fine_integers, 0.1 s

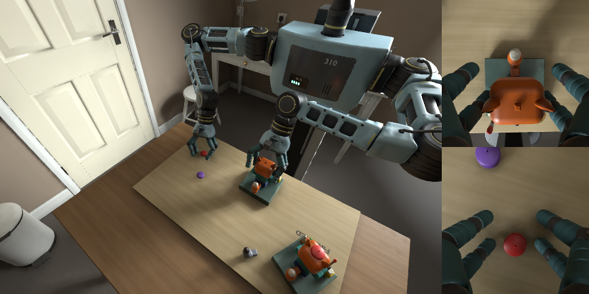R 395 -272 39, 37 12 -92, 29 -96 0, 45, tips 19 -31 131, 19 30 131, -19 31 131, -19 -32 131. L 401 -3 140, 38 -3 -92, -2 -100 2, 77, tips 19 46 131, 19 -47 131, -19 -33 132, -19 36 133. Base. Camera 814 119 650, -58 -41 -71, -58 81 1
39455,-27183,3871,-29887,-4487,-6017,4461,1857,-3096,13078,1857,2985,13057,-1857,3124,13101,-1857,-3154,13103,40071,-324,13998,30535,-280,6056,7675,1857,4645,13082,1857,-4650,13123,-1857,-3299,13195,-1857,3607,13282,0,0,0

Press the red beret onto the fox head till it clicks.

39498,-27185,3896,-29887,-4486,-6020,4565,1857,-3130,13082,1857,3071,13065,-1857,3232,13107,-1857,-3172,13073,40025,-309,14536,30539,-284,6098,7639,1857,4628,13083,1857,-4626,13123,-1857,-1928,12984,-1857,2029,13100,-8,1,0
